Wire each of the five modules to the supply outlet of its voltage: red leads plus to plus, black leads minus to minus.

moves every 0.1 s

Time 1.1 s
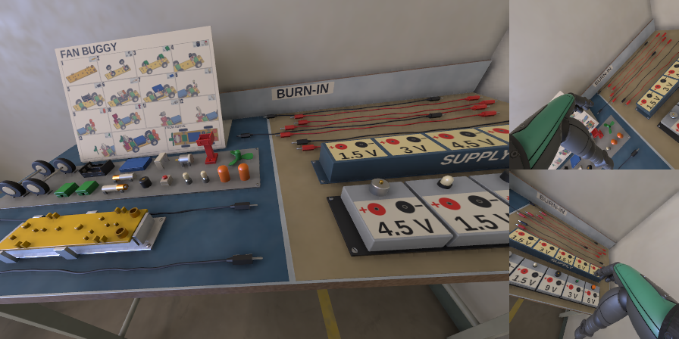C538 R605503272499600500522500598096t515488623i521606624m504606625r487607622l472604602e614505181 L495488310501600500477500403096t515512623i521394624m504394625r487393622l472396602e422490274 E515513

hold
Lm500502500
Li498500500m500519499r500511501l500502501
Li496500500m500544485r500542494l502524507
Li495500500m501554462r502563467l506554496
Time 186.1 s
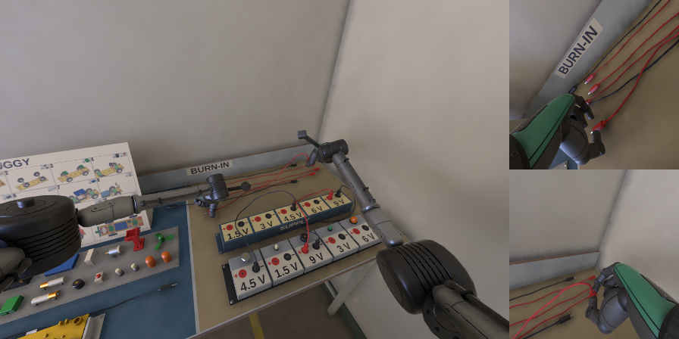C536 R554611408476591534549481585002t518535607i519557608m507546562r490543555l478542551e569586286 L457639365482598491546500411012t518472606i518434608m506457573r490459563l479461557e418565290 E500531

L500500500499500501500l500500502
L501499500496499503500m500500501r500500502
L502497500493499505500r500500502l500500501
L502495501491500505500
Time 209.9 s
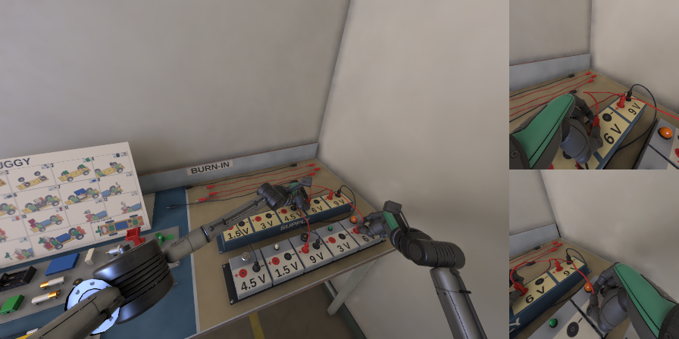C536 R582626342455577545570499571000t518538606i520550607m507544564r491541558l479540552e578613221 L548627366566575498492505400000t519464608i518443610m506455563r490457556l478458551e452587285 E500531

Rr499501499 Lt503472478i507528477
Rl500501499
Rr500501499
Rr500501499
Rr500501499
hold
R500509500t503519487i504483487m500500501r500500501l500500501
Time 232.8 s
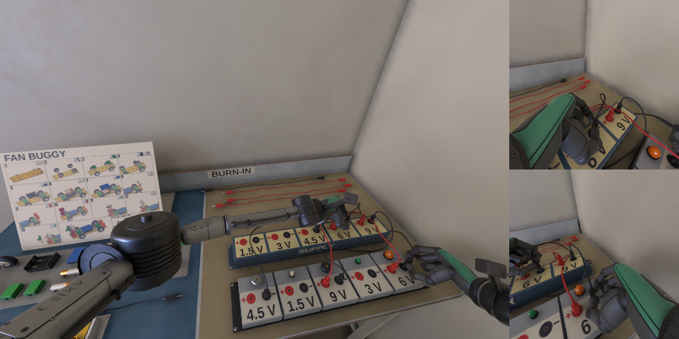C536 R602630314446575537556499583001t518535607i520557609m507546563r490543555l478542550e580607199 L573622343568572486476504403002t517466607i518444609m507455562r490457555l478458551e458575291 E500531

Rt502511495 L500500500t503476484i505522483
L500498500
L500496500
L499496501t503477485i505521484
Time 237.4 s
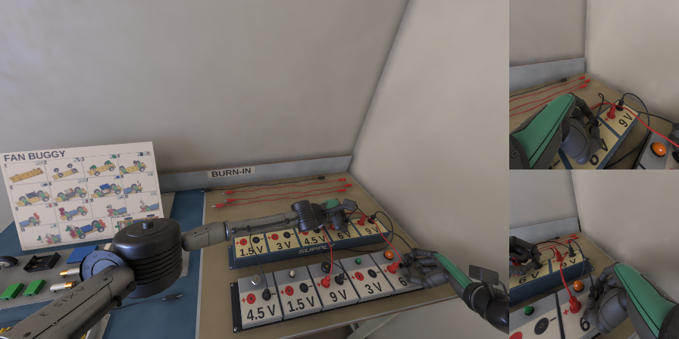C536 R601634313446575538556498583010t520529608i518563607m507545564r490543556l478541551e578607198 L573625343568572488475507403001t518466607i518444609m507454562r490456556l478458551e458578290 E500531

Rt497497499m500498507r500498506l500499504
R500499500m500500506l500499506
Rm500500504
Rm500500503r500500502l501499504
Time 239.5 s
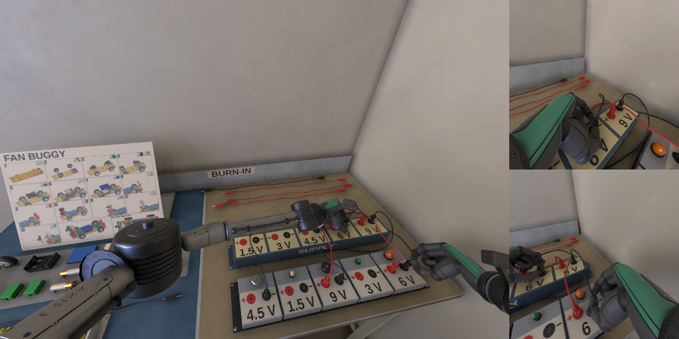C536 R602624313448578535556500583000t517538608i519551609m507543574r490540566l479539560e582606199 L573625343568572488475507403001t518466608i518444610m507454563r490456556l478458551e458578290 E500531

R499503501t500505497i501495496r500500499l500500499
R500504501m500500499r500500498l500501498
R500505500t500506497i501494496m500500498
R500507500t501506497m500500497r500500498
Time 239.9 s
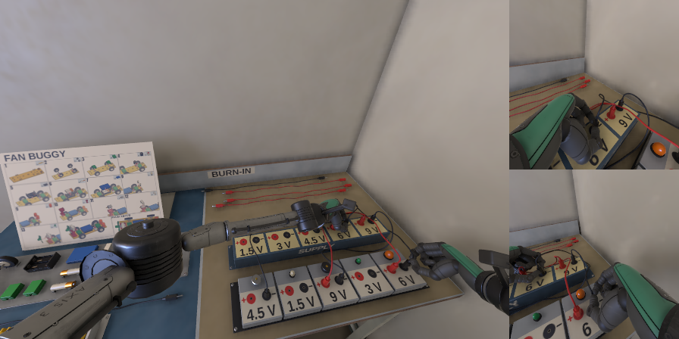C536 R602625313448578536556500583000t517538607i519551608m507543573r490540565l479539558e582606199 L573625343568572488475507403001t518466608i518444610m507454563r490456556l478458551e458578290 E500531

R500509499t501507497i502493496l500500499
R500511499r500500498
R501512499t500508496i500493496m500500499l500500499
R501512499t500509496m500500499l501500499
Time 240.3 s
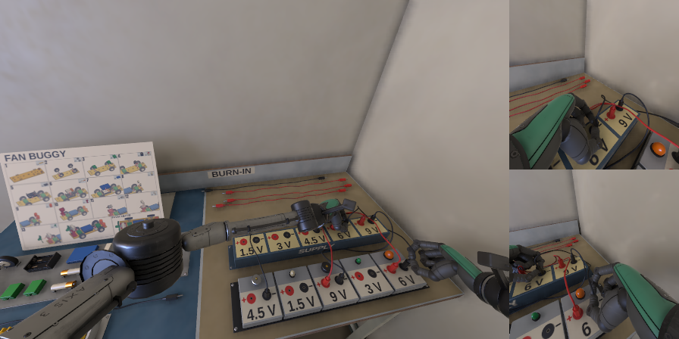C536 R602626314448578536556499583000t518538606i523550606m507543570r490540562l478540557e582606199 L573625344568572488475507403001t518465608i518444610m507454563r490456556l478458551e459578290 E500531

R500512499t501509496i498493497m500500499
R499510500i499492496m500500499r500501499l500500499
Rt502511495i500490495
hold
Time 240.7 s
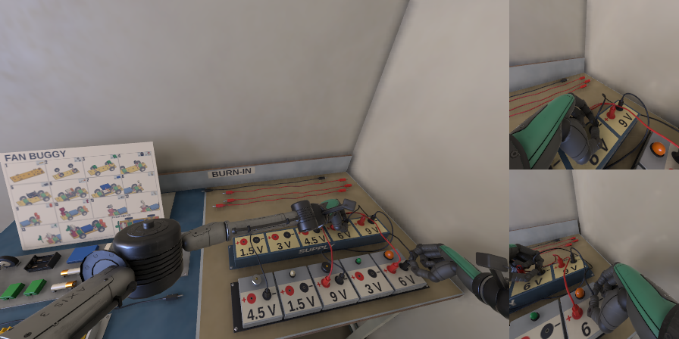C536 R602627314449578536556499583000t516538605i520550606m507543569r490541561l478540556e582606199 L573625344568572488475507403001t517465608i518444610m507454563r490456556l478458551e459578290 E500531

R499510499499500501500
Rt502513494i501490495m500500499r499500499l501501499
hold
R499506499t502507497i500495497m500500501r500500501l501500500
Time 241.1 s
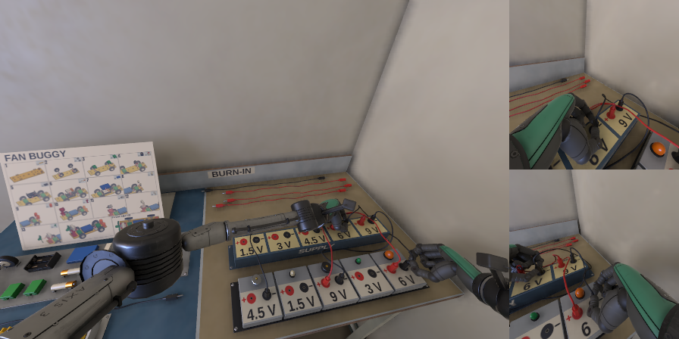C536 R602627314448577536556499583000t516538605i520550606m507543568r490541560l479540555e582606199 L573625344568572488475507403001t517465608i518444610m507454563r490456556l478458551e459578290 E500531

R499503499t501498500i498508501m500500504r500500502l500500502
R499501499t501490502i498516502m500500502l500500503
R500500499t501488501i498517502m499500502r500500502
R501498499m499500502r500500502l500500502
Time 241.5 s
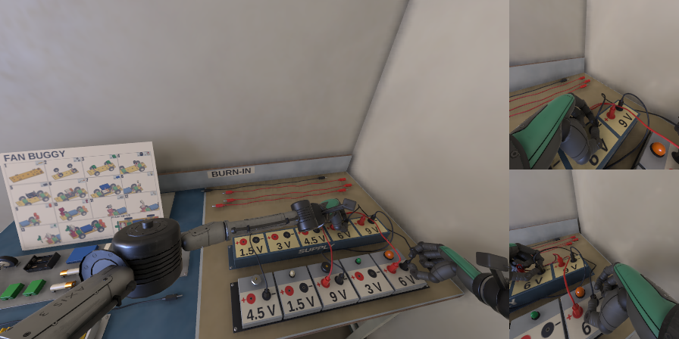C536 R602627313448578535556500583012t517528606i518566607m506543572r490541563l478540558e581606199 L573625343568572488475507403001t517465608i518444610m507454563r490456556l478458551e458578290 E500531

R502497498i499504500m500500503r500500502
R503498497t500499500r500500502l500499501
R504498497i500499500
Rr500499501
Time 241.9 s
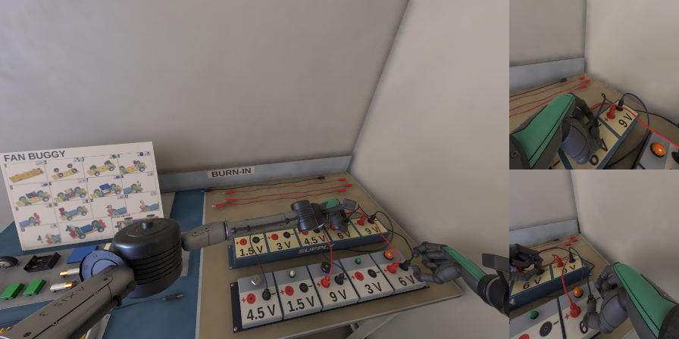C536 R603626312448578536556500583015t517526606i517568607m506543574r490541565l478539559e582606198 L573625343568572488475507403001t517465608i518444610m507454563r490456556l478458551e458578290 E500531

R502499499
hold
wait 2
L500499500t503477485i505521484m500501501r500501501l500500501
L500500500t502488492i503510491m500501505r500502504l501500503
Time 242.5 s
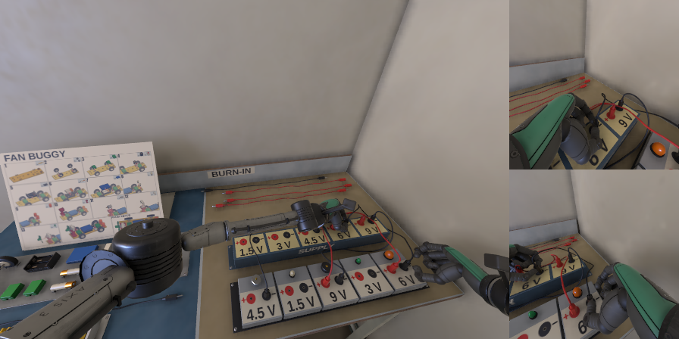C536 R603626312448578536556500583014t517526606i517567607m506543574r490540566l478539559e582606198 L573625343568572488475507403001t517465608i518444610m507454563r490456556l478458551e458578290 E500531

L500499500t500501499i500496497m499501507r500502507l501502506
Lt500507499i497490498m499502509r500502508l501502506
L501497500t500508500i494489499m500501508r500501505
Li497493500m500500504r500501503l501501503
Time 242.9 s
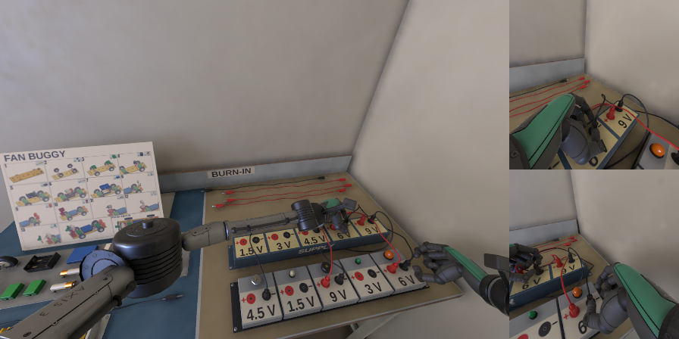C536 R603626312448578536556500583014t517526606i517567607m506543574r490540566l478539559e582606199 L573625343568572488475507403010t517471606i518435607m506457573r490459565l478461558e458578290 E500531

Lt500502500i499498500m500499502l500500502
Lt500499500i500501500l500500501
Lt500499500
Lm500500501
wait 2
Re488508508
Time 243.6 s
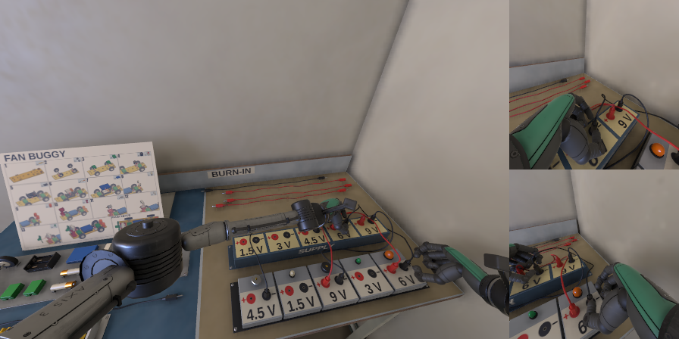C536 R603626312448578536556500583014t517526606i517567607m506543574r490540566l478539559e582606199 L573625343568572488475507403012t518472607i517434607m506456574r490460566l478461559e458578290 E500531

Re476515517
R500500500e470518523
Re472515523
Re481509516
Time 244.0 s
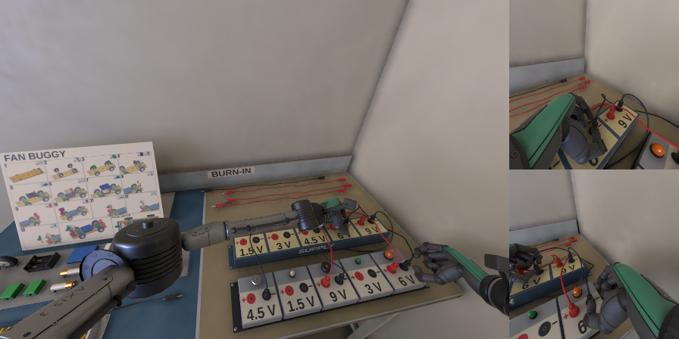C536 R603626312448577536556500583014t517526606i517567607m506543574r490540566l478539559e571612206 L573625343568572488475507403012t518472607i517434607m506456574r490460566l478461559e458578290 E500531

L500499500
hold
hold
hold
hold
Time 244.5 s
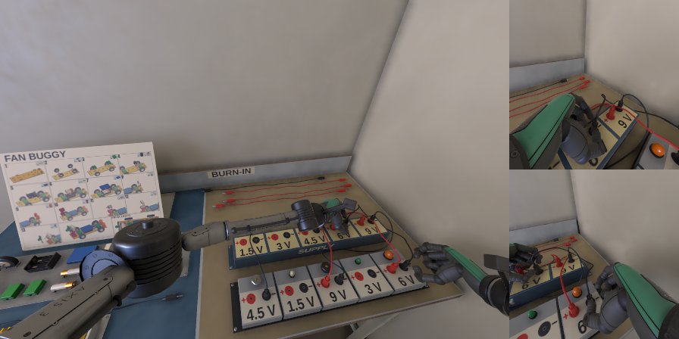C536 R603626312448577535556500583014t517526606i517567607m506543574r490540566l478539559e569613208 L573625343568572488475507403012t518472607i517434607m506456575r490460566l478461559e458578290 E500531

R503494498t500501500e509497495 L496495500
R506488497500500499500t500504499i500497499m500500499r500500499l501500500e519493489 L491489501
R507484497499499498500t500502500i500499500m499500500r500500501e526490488 L487484503500499502500
R506482500498497496500t500503499i500497499m500500499r500500499e525491495 L483482504499499505500e485484510
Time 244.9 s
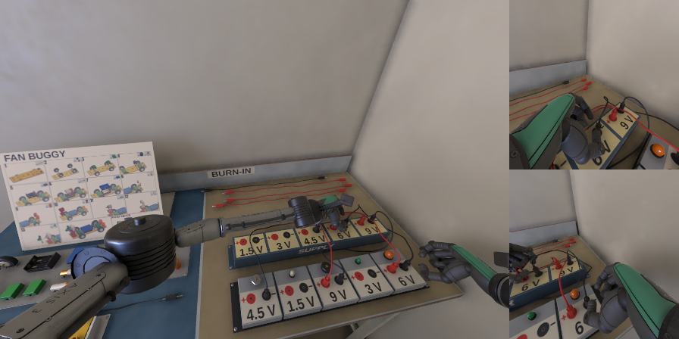C536 R605623311449578535556500583011t518528606i517566607m506543574r490540566l479539559e576610205 L570621344568573489476507403012t518472607i517434607m506456575r490460566l478461559e454576291 E500531

R506479505498494492500t500499501i500500501m500500501r500500501 L477479506499498508500m500500499e482478512
R506477512497492489500 L469478509499497512500e479474512
R502477522496490487500 L461478512499496515500e477472511
R498478532495489486500 L454479513499496517500e476470510
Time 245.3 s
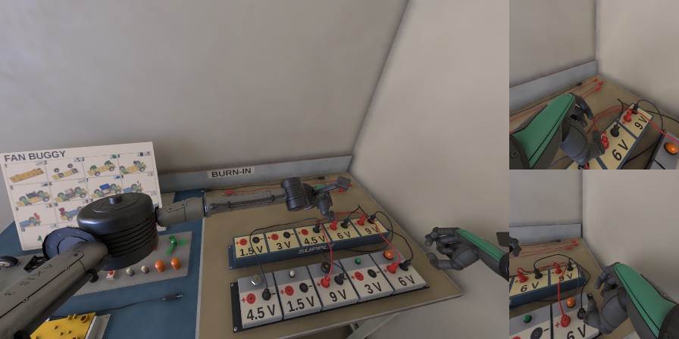C536 R608614316457586527546496588011t517528607i518566608m506543574r490540566l479539559e588607210 L558613347557582490479503402012t518472607i517434607m506456574r490460566l478461559e446567296 E500531

R495482539495489485500 L450483515498497517500e475472507
R493485544495489485500 L448486516498497517500e476475505
R491488547496490486500 L447490516498497516500e477479502
R490491548496490486500 L446493516499496516500e477481500
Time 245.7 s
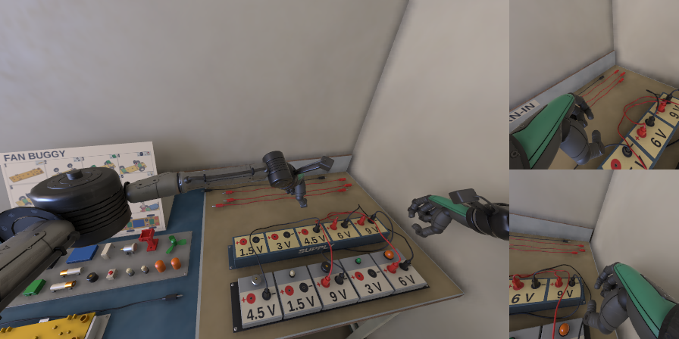C536 R605608332472595514531495595012t517528607i518566608m506543574r490540566l479539559e602601227 L536607352537592490484496401012t518472607i517434607m506456574r490460566l478461559e436557298 E500531

R490494548497491487500 L446494517499496515500e480483499
R490497548497491487500 L446497517499497515500e482486499
R490500549497491487500 L447500516498497515500e483488498
R490503549496490487500 L447502516499497515500e485490498
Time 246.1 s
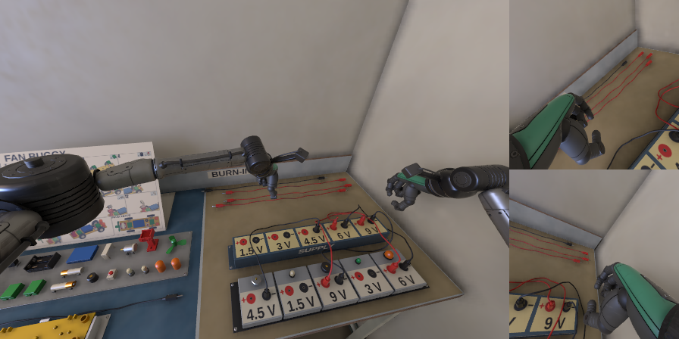C536 R602607352490599506517495598012t518528607i518566608m506543574r490540566l479539559e608592247 L514606359518598490490492401012t518472607i517434607m506456574r490460566l478461559e428551297 E500531

R489506549496490487500 L447505516499496515500e487492497
R489509549497490487500 L448508516499496515500e489494497
R488514548497490487500 L449513515499496515500e492496498
R488519547497490487500 L450518515499497516500e495499499
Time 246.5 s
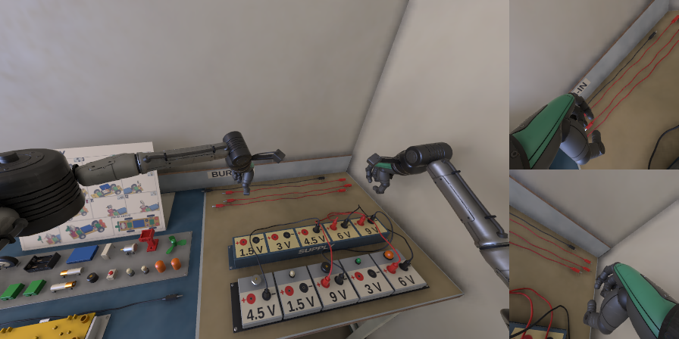C536 R598610371508600500502500600012t518528607i518566608m506543575r490540566l479539559e602586266 L492610365498599489498489401012t518472607i517434607m506456574r490460566l478461559e423548296 E500531

R488524545497489486500 L452522515499497516500e500502500
R489528543496488485500 L455526514499496517500e505505501
R489531537496488485500 L462529512499496517500
R490532531496489486500 L469530509499496516500
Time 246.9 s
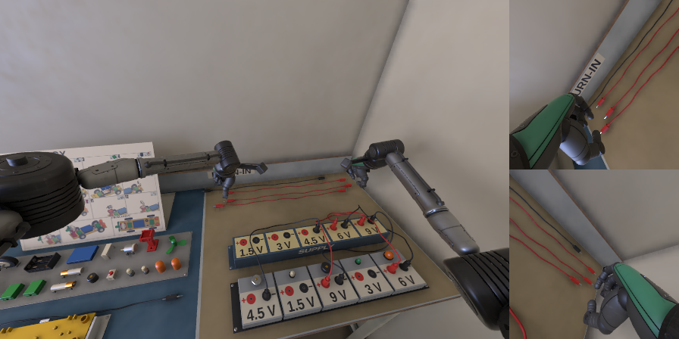C536 R596621388528596496488507599012t518528607i518566608m506543575r490540566l479539559e590580282 L473621370476596486506487401012t518472607i517434607m506456574r490460566l478461559e425550296 E500531

R492530522497490488500 L478527506499497514500
R493527515498492490500 L485524504500498512500
R494524509499495494500 L492521503500499507500
R496519505 L495518501
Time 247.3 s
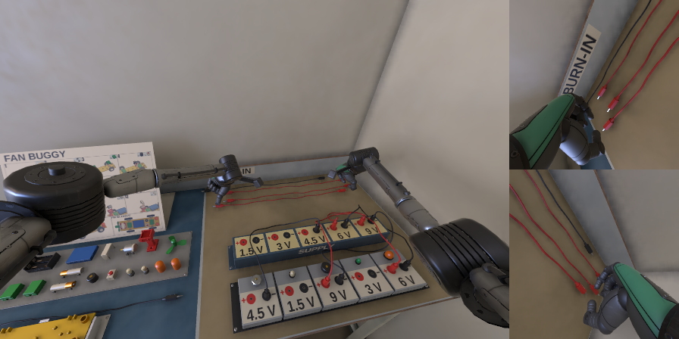C536 R594630394541591496479513597012t518528607i518566608m506543575r490540566l479539559e580575290 L465630372462591484511487401012t518472607i517434607m506456574r490460566l478461559e431555297 E500531

R498511502501499499500 L498511500
hold
L501500500
hold
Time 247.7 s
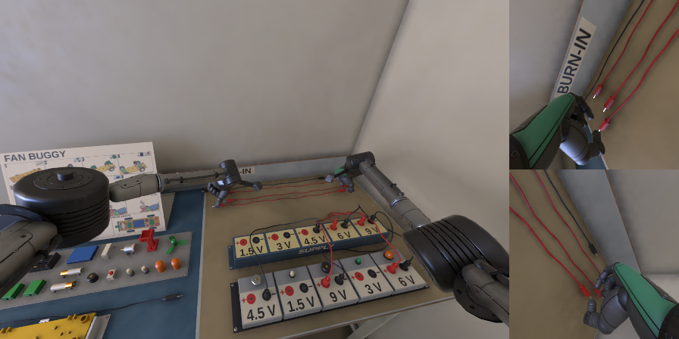C536 R593634395543590497478513597012t518528607i518566608m506543575r490540566l479539559e578575290 L464634372461591483511487402012t518472607i517434607m506456574r490460566l478461559e431557297 E500531

hold
hold
R498503501504499501500 L501505499
R496507502508499502500 L502510499
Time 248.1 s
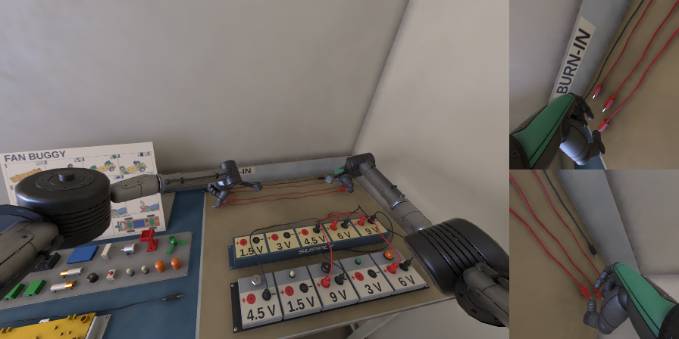C536 R593635396542591499478511597012t518528607i518566608m506543575r490540566l479539559e579576290 L465635372462591484511487402012t518472607i517434607m506456574r490460566l478461559e432557297 E500531

R497511501509499502500 L502514499
R499510499508500502500 L501512500
R502507492505500501500 L501509500
R503503486 L501505500
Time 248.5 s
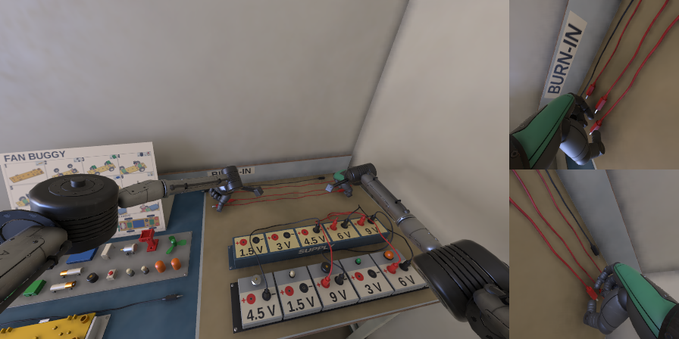C536 R592639395540591509477500597012t518528607i518566608m506543575r490540566l479539559e583583284 L465640372462591483512487402012t518472607i517434607m506456574r490460566l478461559e434560296 E500531

R503501485498500500500 L502503499
R502501488495500499500
R500502496492500498500
R497502502490500498500
